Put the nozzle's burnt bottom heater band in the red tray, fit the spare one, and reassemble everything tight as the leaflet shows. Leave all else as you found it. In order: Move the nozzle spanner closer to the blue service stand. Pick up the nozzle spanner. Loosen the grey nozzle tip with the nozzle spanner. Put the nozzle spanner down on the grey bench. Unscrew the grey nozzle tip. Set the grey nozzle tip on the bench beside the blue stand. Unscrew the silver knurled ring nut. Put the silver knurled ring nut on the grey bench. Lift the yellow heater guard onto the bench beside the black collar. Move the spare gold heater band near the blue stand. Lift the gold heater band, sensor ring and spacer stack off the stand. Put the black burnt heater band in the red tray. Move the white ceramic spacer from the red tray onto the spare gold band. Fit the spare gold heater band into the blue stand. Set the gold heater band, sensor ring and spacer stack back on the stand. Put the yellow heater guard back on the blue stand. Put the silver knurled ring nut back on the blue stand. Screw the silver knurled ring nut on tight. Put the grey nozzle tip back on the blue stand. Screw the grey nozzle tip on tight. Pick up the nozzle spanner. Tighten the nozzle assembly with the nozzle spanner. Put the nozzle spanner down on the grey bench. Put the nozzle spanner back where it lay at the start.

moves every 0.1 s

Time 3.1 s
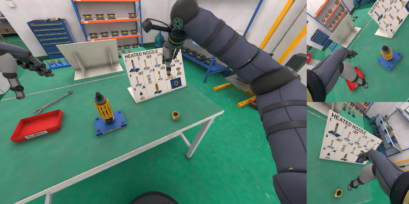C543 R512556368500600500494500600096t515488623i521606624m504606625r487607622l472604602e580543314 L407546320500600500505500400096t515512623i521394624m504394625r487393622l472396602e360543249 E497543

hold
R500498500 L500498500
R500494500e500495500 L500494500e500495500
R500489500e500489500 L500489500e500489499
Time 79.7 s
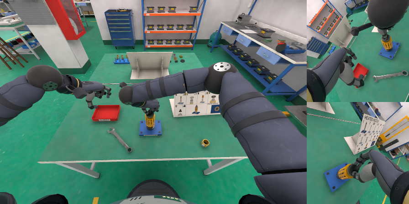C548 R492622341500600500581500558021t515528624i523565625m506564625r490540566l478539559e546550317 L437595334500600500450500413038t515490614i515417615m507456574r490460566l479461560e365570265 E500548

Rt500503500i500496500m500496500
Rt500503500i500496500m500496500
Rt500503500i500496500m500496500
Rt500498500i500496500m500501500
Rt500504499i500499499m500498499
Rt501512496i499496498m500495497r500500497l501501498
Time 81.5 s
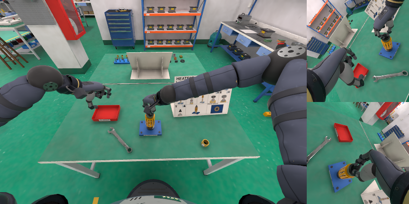C548 R491622341500600500427500568011t518534623i524559625m505560625r490541557l478541551e579536311 L437595334500600500450500413038t515490614i515417615m507456574r490460566l479461560e365570264 E500548

R500500500499472500500e489475497
R500499501500477501500t496514495m500490496r499501499e493488499
R500499502501480501500e509514501
R500499502500481500500t496509497i499497499m501494498r500502499
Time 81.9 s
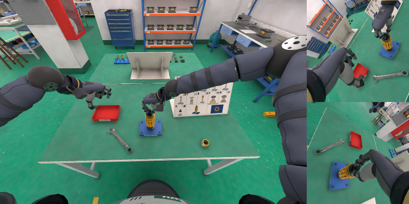C548 R492622341500600500407500538011t517533624i523558624m505559625r490542556l478542551e579533310 L437595334500600500450500413038t515490614i515417615m507456574r490460566l479461560e365570265 E500548

R501499501500480500500t496511496e521543501
R500500501500478500500t496513496i499496499m500493497r500501500e516547501
R500500501500471500500t496515495i499495498m500492496e508556501 Le500501500
R500499501500463500500t496516494i499494498m500491496e496558502
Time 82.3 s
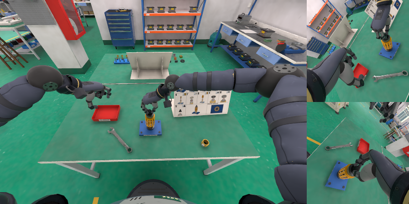C548 R491622341500600500400500504012t516533624i523558625m506560625r490543556l478542551e584552311 L437595334500600501451500413038t515490614i515417615m507456574r490460566l479461560e365570265 E500548

R501500502500456500500i499495498
R500500502500450500500
R499500501500447500500
R499500501499446500500e445503512
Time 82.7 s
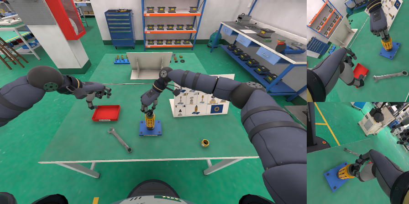C548 R492622341499600500421500439011t516534623i523559625m507561625r490543556l478542551e572566314 L437595334500600501451500413038t515490614i515417615m507456574r490460566l479461560e365570265 E500548

R499500501500446499500
R499499500500446499500
R499499500500446499500e443494501
R499499500501445499500
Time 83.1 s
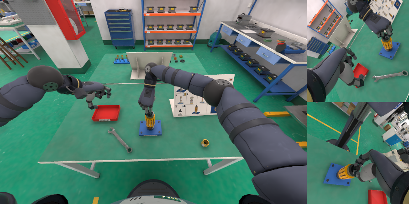C548 R492622341499600499487499401011t516533623i523559624m507561625r490543556l478542551e549564316 L437595334500600500451500413038t515490614i515417615m507456574r490460566l479461560e365570264 E500548

R499499499501457499500t498508498i500497499m499495498
R499499499500478498500t501500500i500501500m500499500
Rt500499500i500502500m500502500
Rt499498500i500503500m501503500
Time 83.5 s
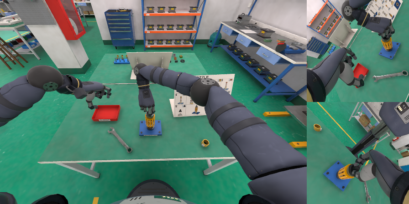C548 R492622341500600499526499403015t517531624i524560625m507561625r490543556l478542551e539563316 L437595334500600500450500413038t515490614i515417615m507456574r490460566l479461560e365570264 E500548

Rt499497500i500504500m500504500
Rt498494500i500506500m500507500r500499502l500499501
Rt498493500i500506501r500498505l501498505
Rt499496500i500505501r500499504l500499503
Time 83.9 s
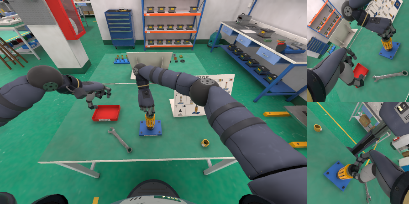C548 R492622341500600499526499403027t515526624i524566625m507568625r490542558l478541553e539563316 L437595334500600500450500413038t515490614i515417615m507456574r490460566l479461560e365570265 E500548

Rr500497504l501498503
Rr500498504l501498503
hold
hold
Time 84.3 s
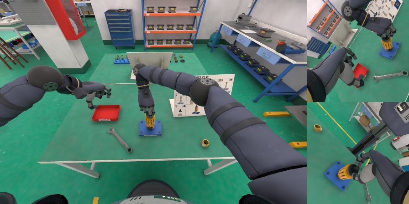C548 R492622341500600499526499403030t515524624i524569625m507569625r490540563l479538557e539563316 L437595334500600500451500413038t515490614i515417615m507456574r490460566l479461560e365570264 E500548

R500500500500523500500r500500502l500500502e517500502
R500500500501545500500
R502500500500555500500
R502500500500556501500r500501501l500501501e559506498
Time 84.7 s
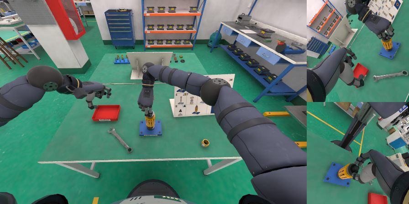C548 R492622341501600500475501403030t515524624i524569625m507569625r490540565l479538559e552564316 L437595334500600500450500413038t515490614i515417615m507456574r490460566l479461560e365570264 E500548

R501500500500556501500
R500499499500556501500e559499491
R499499499500556501500
R500498499500555501500e547488488
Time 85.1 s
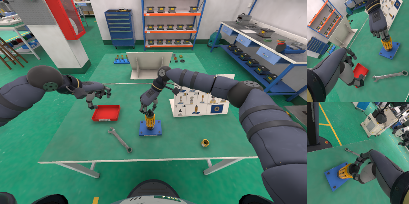C548 R492622342501600500412501452030t515524624i524569625m507569625r490541566l479539560e575564313 L437595334500600500450500413038t515490614i515417615m507456574r490460566l479461560e365570264 E500548

R500499499500548502500e535478490
R500499499500541502500
R500500500500537501500
R500500499500534501500
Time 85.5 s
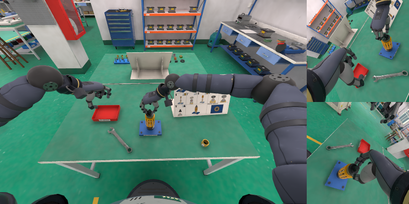C548 R492622342500600500401500514030t515524624i524569625m507569625r490541566l479539560e586554310 L437595334500600500450500413038t515490614i515417615m507456574r490460566l479461560e365570265 E500548

R500499499500531500500e501480499
R500499499500530500500e502494499
R500500499500532500500
R500500500500536500500
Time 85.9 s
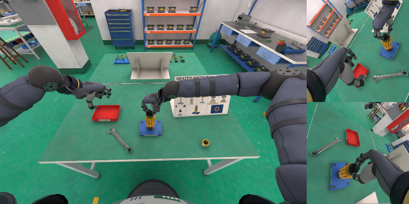C548 R492622341500600500417500556030t515524624i524569625m507569625r490541566l479539560e587550310 L437595334500600500450500413038t515490614i515417615m507456574r490460566l479461560e365570264 E500548

R499500501500539500500
R499500501501544500500
R499500500501550500500e470512511
R499499500501554500500
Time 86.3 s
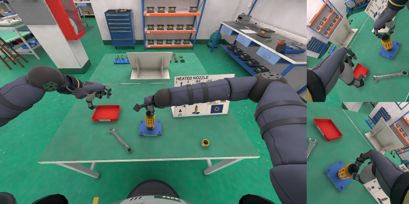C548 R492622341499600500467500595030t515524624i524569625m507569625r490541566l479539560e579556313 L437595334500600500451500413038t515490614i515417615m507456574r490460566l479461560e365570265 E500548

R499500500500556499500e453511512
R500500500500556499500
R500500500500556499500e450512506
R500501499499556499500e450498504
